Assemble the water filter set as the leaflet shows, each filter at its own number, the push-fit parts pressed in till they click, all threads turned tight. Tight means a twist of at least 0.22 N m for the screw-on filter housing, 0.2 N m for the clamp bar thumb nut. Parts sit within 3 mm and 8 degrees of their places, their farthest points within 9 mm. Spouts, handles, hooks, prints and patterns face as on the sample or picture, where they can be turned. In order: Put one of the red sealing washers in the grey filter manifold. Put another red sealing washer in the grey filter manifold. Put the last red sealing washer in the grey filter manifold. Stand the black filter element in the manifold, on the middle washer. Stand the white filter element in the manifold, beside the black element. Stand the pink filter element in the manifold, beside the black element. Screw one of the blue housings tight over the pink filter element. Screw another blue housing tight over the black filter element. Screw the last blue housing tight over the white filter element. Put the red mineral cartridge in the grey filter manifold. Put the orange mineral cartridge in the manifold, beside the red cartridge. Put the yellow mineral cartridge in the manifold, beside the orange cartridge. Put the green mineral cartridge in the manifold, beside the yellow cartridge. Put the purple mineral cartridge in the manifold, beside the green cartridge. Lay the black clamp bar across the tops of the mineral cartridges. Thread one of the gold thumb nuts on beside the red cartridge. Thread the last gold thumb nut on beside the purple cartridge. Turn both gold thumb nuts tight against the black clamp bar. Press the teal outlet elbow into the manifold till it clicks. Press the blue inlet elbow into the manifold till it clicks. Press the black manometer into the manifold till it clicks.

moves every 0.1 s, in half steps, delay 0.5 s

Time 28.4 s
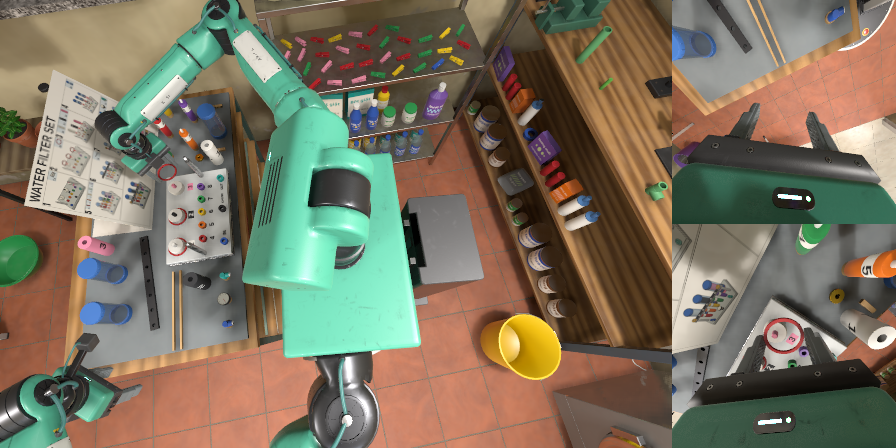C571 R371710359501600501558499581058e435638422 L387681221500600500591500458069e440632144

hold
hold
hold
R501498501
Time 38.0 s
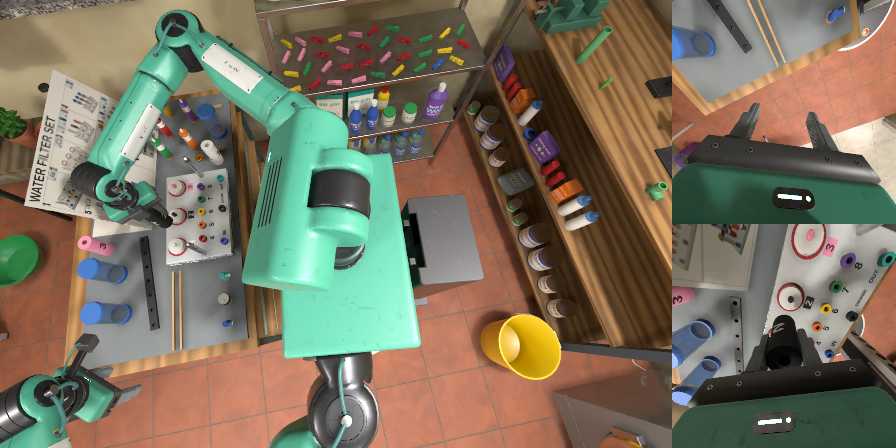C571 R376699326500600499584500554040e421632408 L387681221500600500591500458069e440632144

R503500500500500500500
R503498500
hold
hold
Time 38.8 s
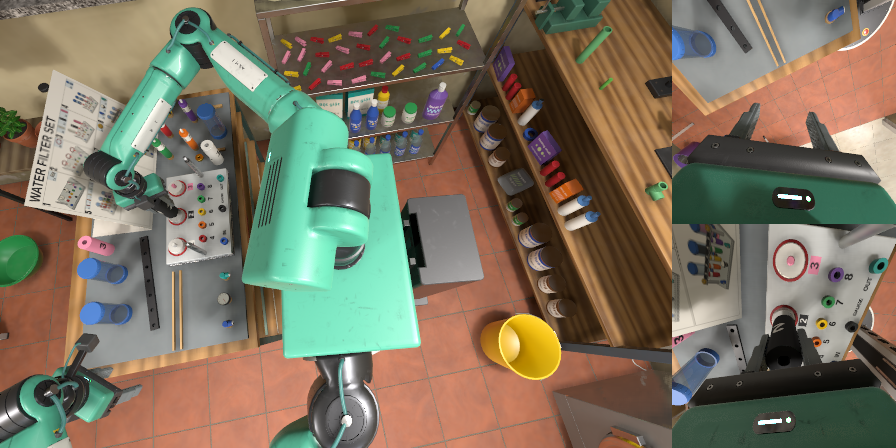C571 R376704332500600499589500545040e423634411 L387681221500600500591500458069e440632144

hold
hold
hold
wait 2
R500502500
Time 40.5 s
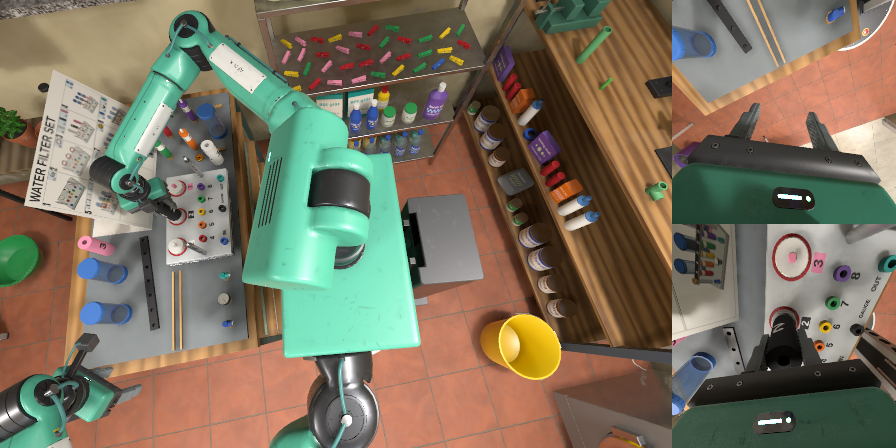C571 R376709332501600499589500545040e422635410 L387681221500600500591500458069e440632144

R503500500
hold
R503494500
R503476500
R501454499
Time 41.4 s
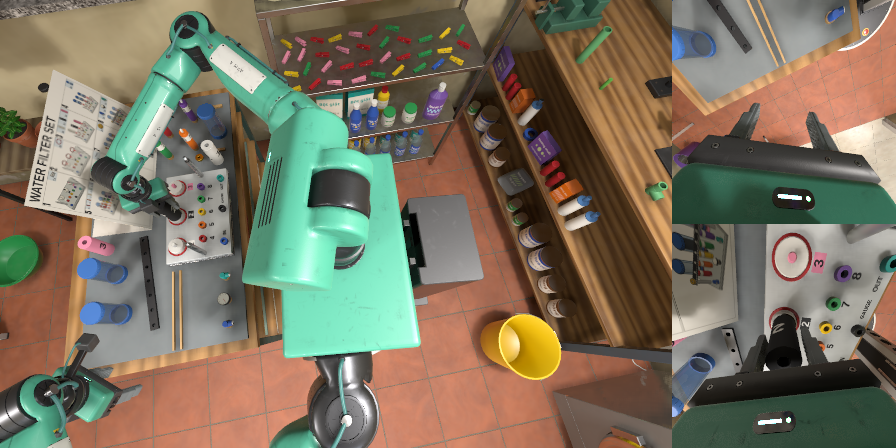C571 R376708332501600499589500545050e423635410 L387681221500600500591500458069e440632144

R527450564500476500500
R533462583501468501506e563494553
R539478596503464500500e573504558
R542490599501462499500e580512557
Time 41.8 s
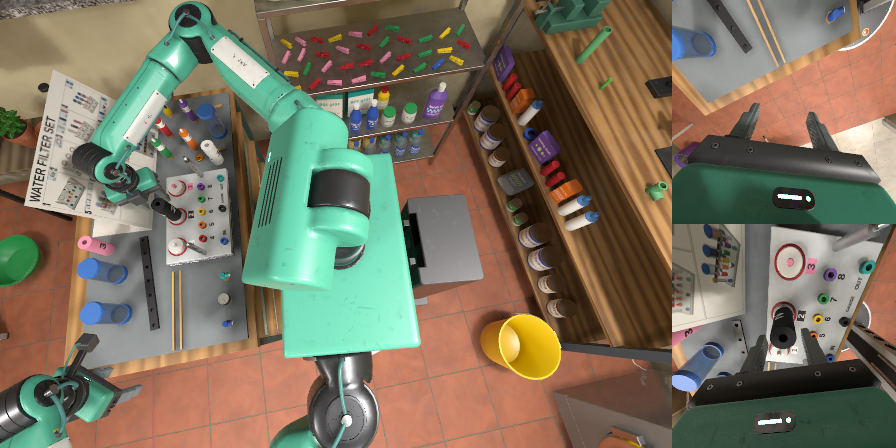C571 R376695333501600499589500547050e424631411 L387681221500600500591500458069e440632144

R545502602501460499500
R542508599501462499500
R541516597503462500500
R541528595503462500500
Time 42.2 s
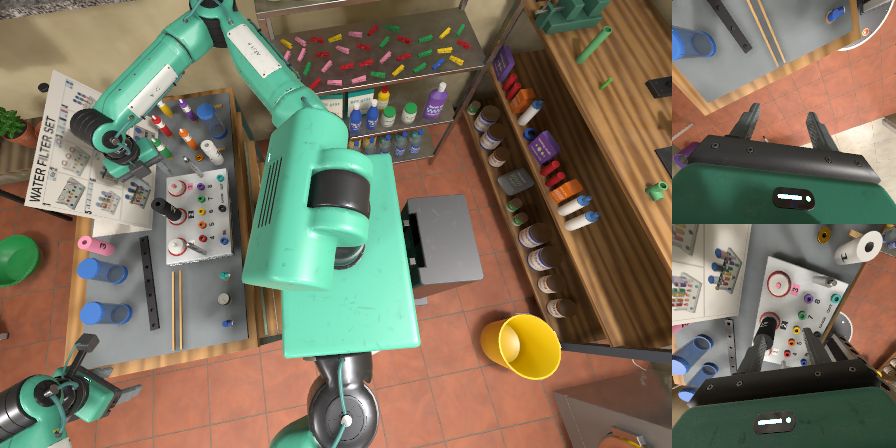C571 R382685347500600499578501563056e435628421 L387681221500600500591500458069e440632144

R536540583501468499500
R529550566500474500500
R517554541501482501500
R511554522501490499500
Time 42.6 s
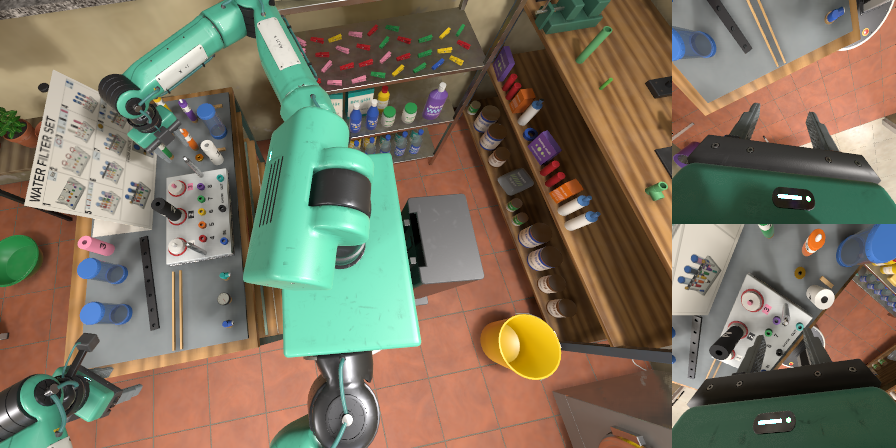C571 R392687372501600499553500585056e459634435 L387681221500600500591500458069e440632144

R507542507
R503528500
hold
R503500497
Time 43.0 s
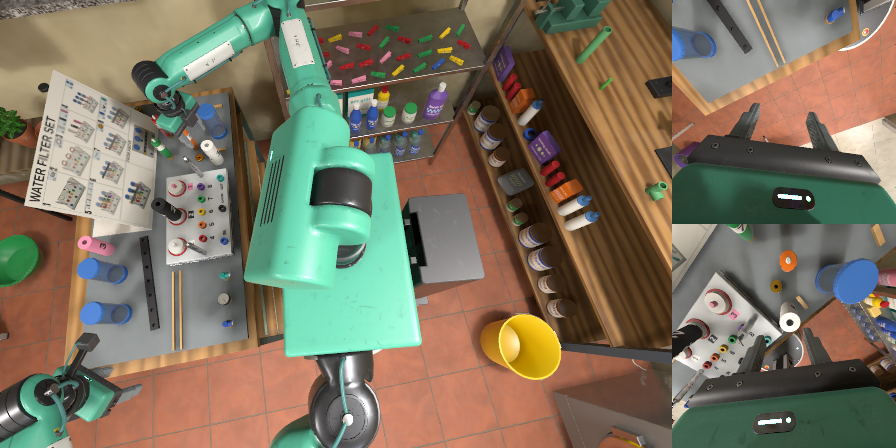C571 R398698386500600500535500594056e473639440 L387681221500600500591500458069e440632144

hold
R501498499
R501502499
R503524495
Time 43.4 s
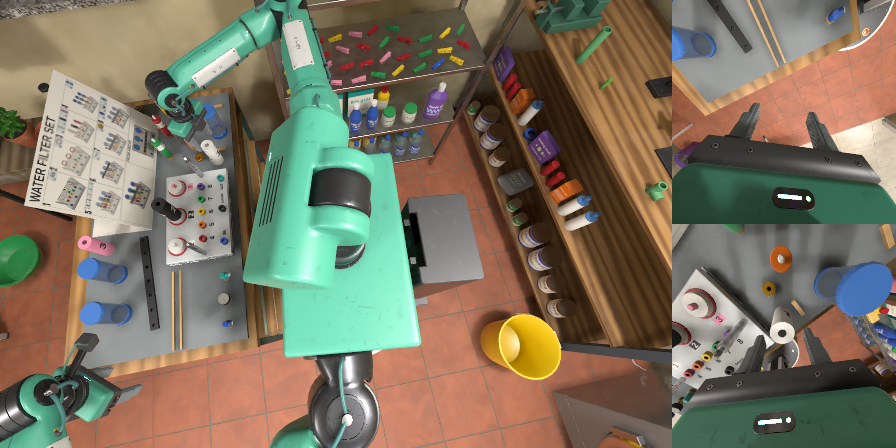C571 R399705387501600500534500594056e474640440 L387681221500600500591500458069e440632144

R505548493
R505560493
R503556497
R504544499e485500498
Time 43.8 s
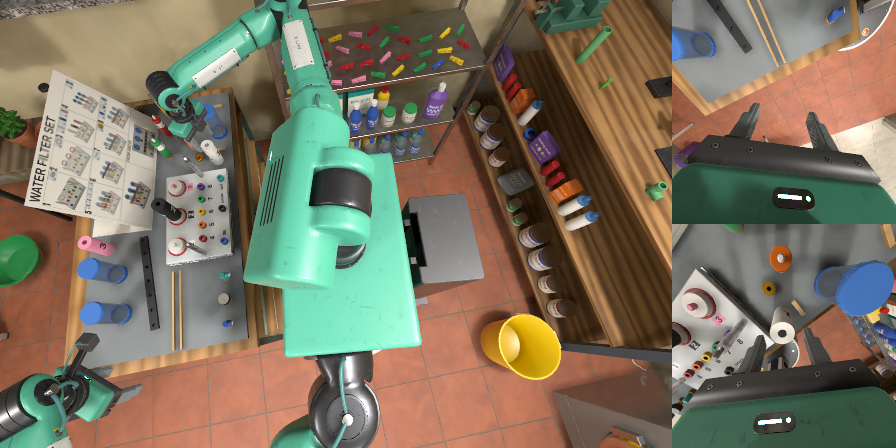C571 R399705387501600500534500594056e474640440 L387681221500600500591500458069e440632144

R504528499e487498498
R501512499e494500500
Re494502500
hold
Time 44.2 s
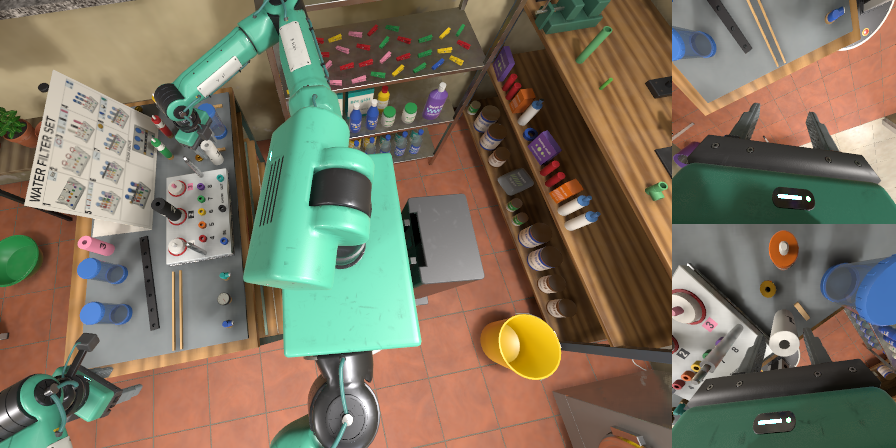C571 R399715386501600500534500594056e472641440 L387681221500600500591500458069e440632144

R503498497500498500479
R503498497
hold
hold
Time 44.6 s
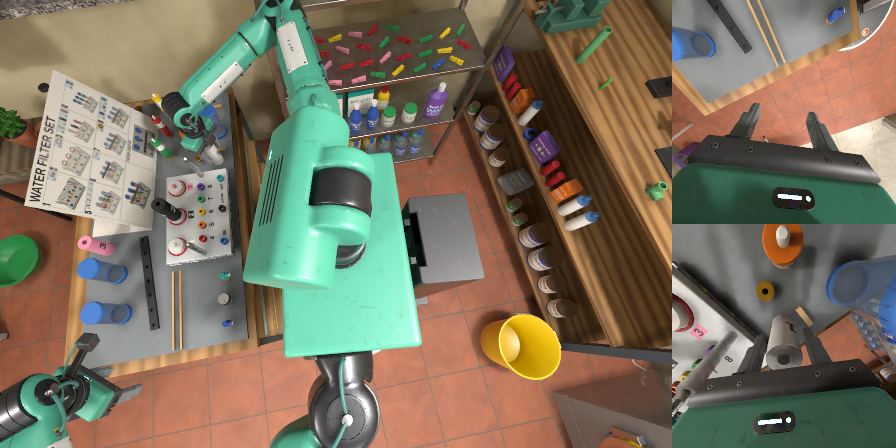C571 R399721387501600500534500594056e471642439 L387681221500600500591500458069e440632144

R501494499
R501478499
R503456497
R503428492
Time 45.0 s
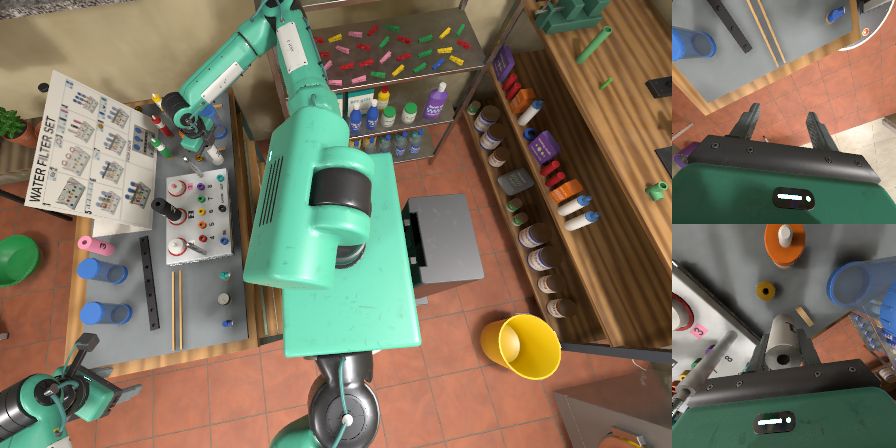C571 R399721387501600500533500594038e471642439 L387681221500600500591500458069e440632144

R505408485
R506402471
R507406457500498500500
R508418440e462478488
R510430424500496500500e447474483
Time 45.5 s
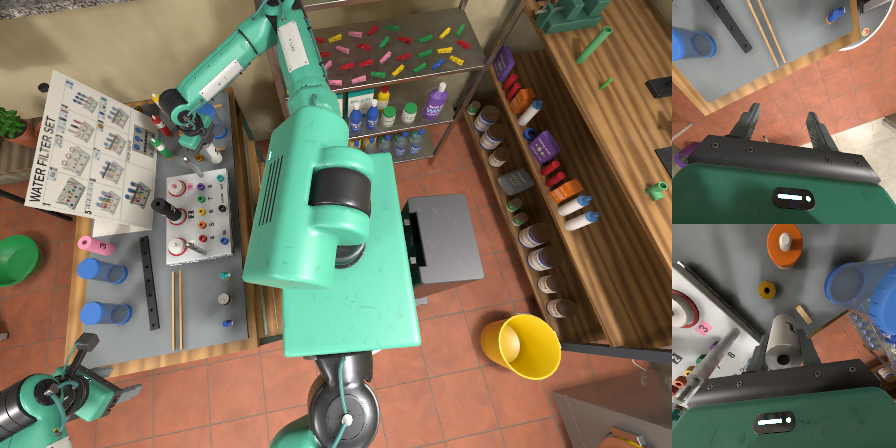C571 R399715386501600500533500594038e472641440 L387681221500600500591500458069e440632144

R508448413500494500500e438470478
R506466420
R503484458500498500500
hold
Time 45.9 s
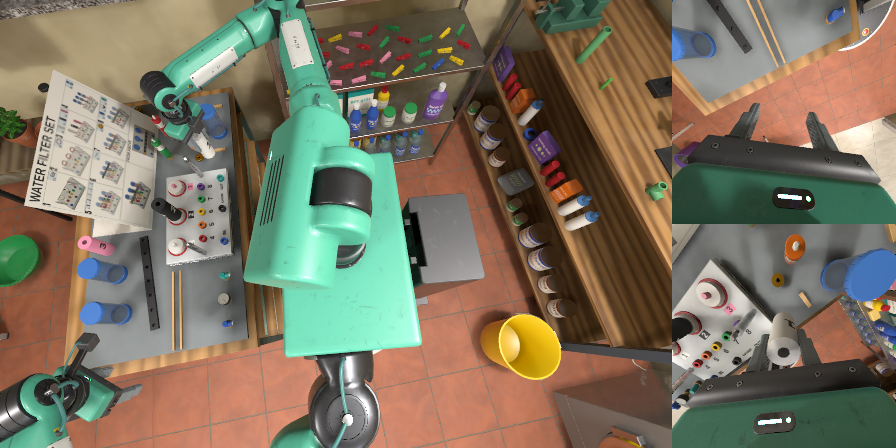C571 R400695379501600500533500595038e469638439 L387681221500600500591500458069e440632144

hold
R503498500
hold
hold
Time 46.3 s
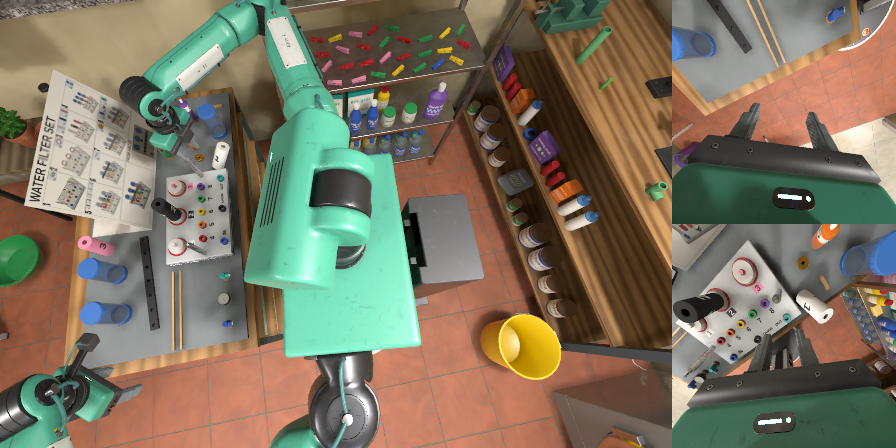C571 R401685364500600500530500595035e460633435 L387681221500600500591500458069e440632144

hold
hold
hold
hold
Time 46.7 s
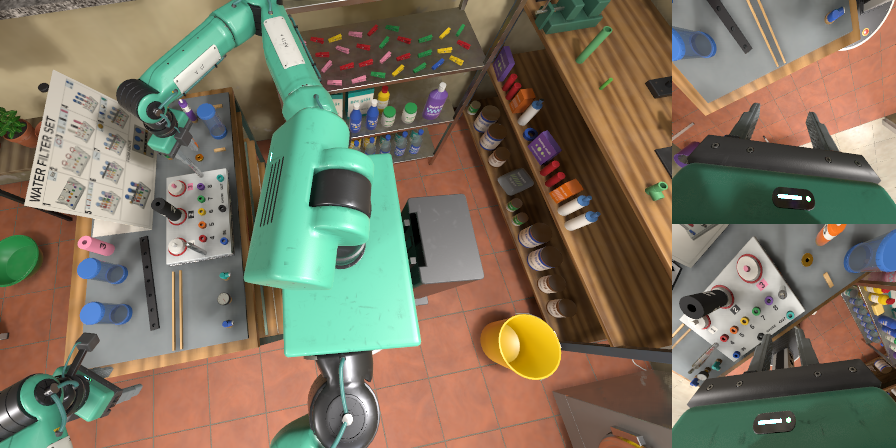C571 R401685363501600500530500596035e459633435 L387680221500600500591500458069e440632144

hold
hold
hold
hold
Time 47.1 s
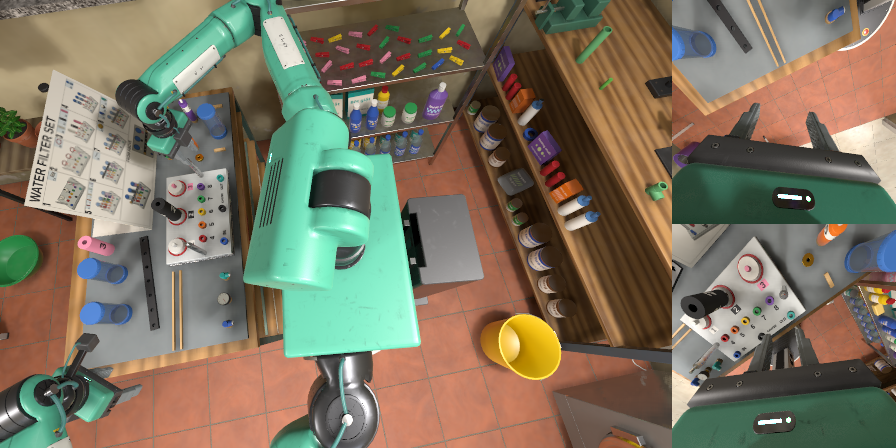C571 R401685363501600500529500596035e458633435 L387681221500600500591500458069e440632144

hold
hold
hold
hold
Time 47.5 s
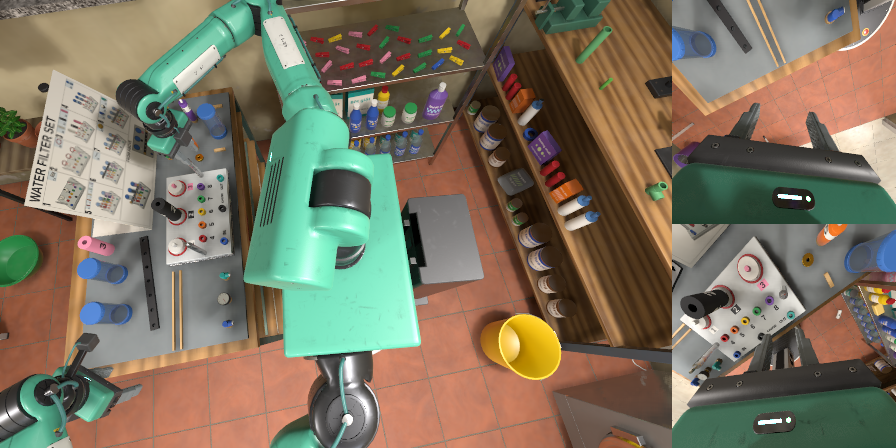C571 R401685363501600500529500596035e458633435 L387681221500600500591500458069e440632144

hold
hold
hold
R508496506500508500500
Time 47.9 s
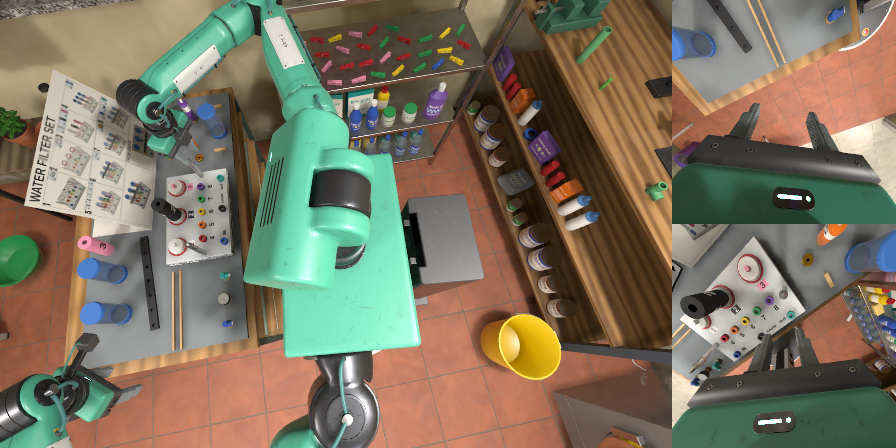C571 R401685363501600500529500596035e458633435 L387681221500600500591500458069e440632144

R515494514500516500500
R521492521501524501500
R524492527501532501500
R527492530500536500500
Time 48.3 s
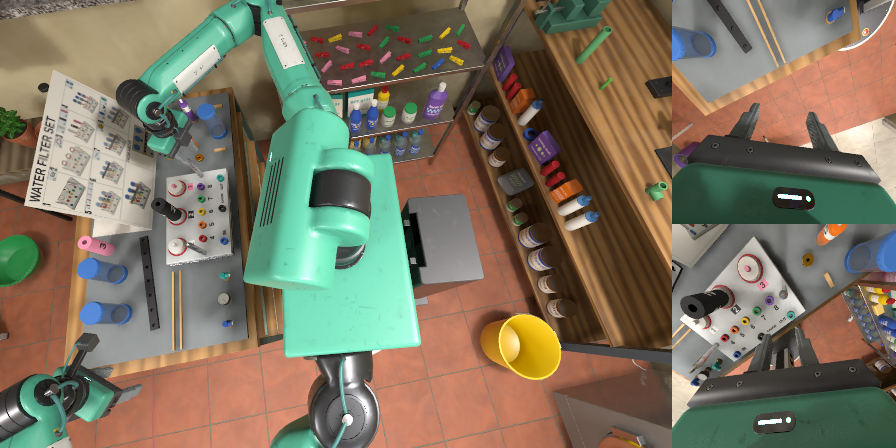C571 R401685363501600500529500596035e458633435 L387681221500600500591500458069e440632144

R526494533500538500500
R525496531500538500500
R527496530500538500500
R529496530500538500500
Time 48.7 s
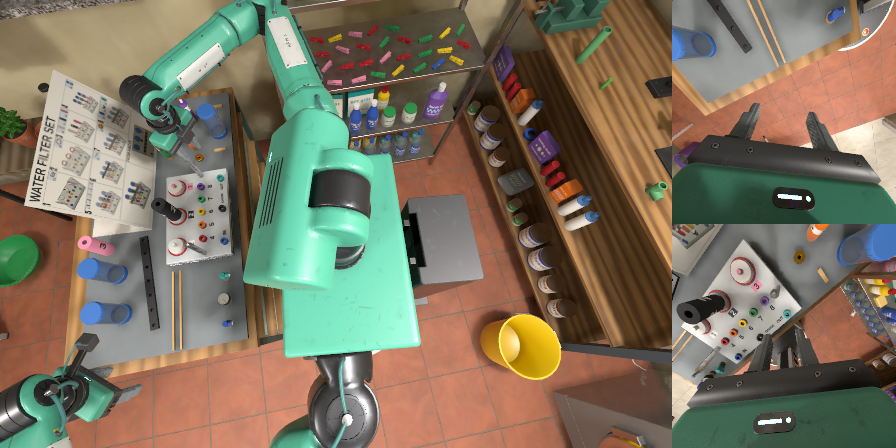C571 R403684366500600500540499592035e462634436 L387681221500600500591500458069e440632144

R528496531500538500500
R528496531500538500500
R528498531501538501500
R528498531501538501500
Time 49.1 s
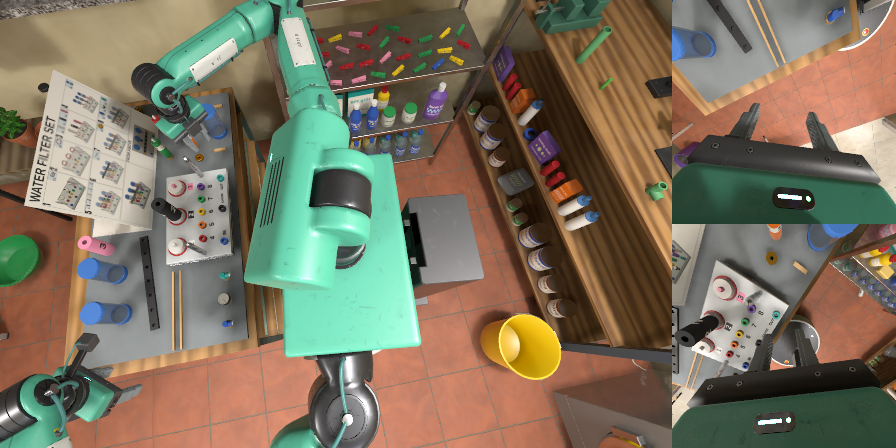C571 R408683372500600500564500577035e471637439 L387681221500600500591500458069e440632144

R527498530500538500500
R527498530500536500500
R528500531500536500500
R528500531500538500500e538522498
